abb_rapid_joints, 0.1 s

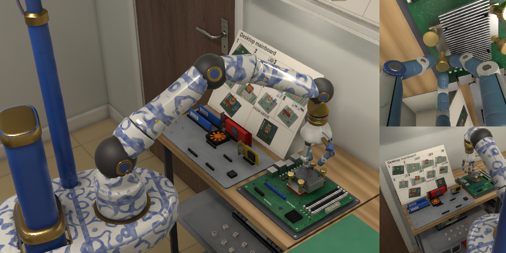R joints -11 54 -27 64 24 67 -161, 653 -30 73, 1 1 -100, -82 57 0, 24, tips 0 -20 146, 17 10 147, -17 11 147. Torso joints 538. Base. Camera -156 -1246 1212, 27 77 -57, 94 -35 -4
MoveAbsJ [-10.7,53.8,-26.7,64.4,23.6,66.6,-160.6], vmax, fine, tool0;
g_MoveTo 24.4;
Set_thumb [0.0,-20.3,146.3];
Set_index [17.1,10.2,146.9];
Set_middle [-17.4,10.6,146.5];
Set_torso [538.4];
Set_base [0.0,0.0,0.0];

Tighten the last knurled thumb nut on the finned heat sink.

MoveAbsJ [-10.7,53.7,-26.8,64.5,23.7,66.5,-160.4], vmax, fine, tool0;
g_MoveTo 24.8;
Set_thumb [0.0,-19.8,146.3];
Set_index [17.1,10.6,147.0];
Set_middle [-17.8,10.4,146.5];
